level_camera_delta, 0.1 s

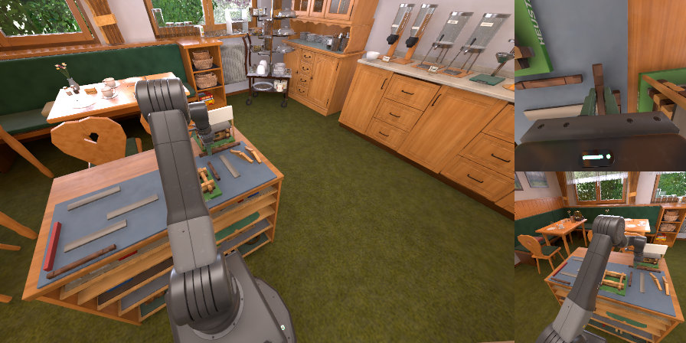R -253 584 746, 0 100 0, -49 0 87, 15. Base. Camera 1402, 0 70 72, 100 0 0

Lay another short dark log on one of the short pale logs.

R491474477500515500494 B500500500
